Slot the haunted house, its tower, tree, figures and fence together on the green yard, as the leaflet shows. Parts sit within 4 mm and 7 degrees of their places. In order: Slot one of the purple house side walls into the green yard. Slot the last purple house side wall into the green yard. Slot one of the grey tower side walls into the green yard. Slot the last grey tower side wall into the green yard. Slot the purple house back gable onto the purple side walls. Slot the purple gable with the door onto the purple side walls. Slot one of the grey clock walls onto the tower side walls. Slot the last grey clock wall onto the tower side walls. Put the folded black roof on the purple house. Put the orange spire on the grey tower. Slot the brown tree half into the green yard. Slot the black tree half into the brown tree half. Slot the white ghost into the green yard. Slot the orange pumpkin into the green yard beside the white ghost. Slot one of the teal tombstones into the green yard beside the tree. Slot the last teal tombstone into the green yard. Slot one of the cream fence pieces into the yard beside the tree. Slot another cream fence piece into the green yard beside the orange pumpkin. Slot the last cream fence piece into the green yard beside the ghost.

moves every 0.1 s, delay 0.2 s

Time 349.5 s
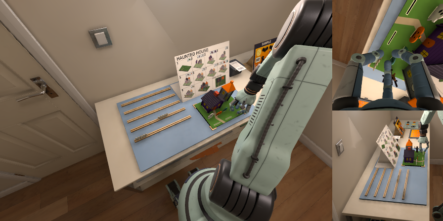C554 R600652359500600497456503590021t500482647i516510647m484510646e564523313

R449500481500501501500
R449500484
R448500487501500500500
R447500490
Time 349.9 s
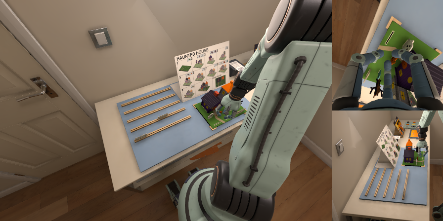C554 R577652350500600497456502590021t500482647i516510647m484510646e553517307

R446501493
R446501498
R447500502500500501500
R447500505
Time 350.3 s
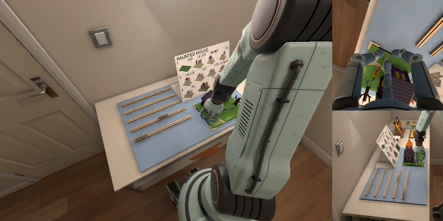C554 R553652347501600499456502590021t500482647i516510647m484510646e542515303

R446500509501500501500
R447500512
R447500515
R448501516
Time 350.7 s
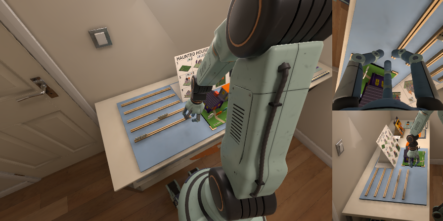C554 R530652350500600500456500590021t500482647i516510647m484510646e533516304

R448502516501501501500
R450503516
R454505514
R461507512
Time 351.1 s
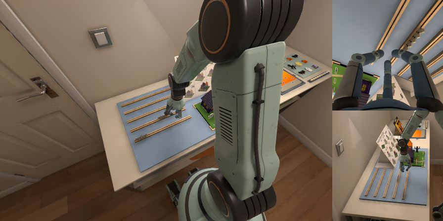C554 R507652356500600500457500590021t500482647i516510647m484510646e524520308

R478509507
R493510502501500500500
R501507500
hold
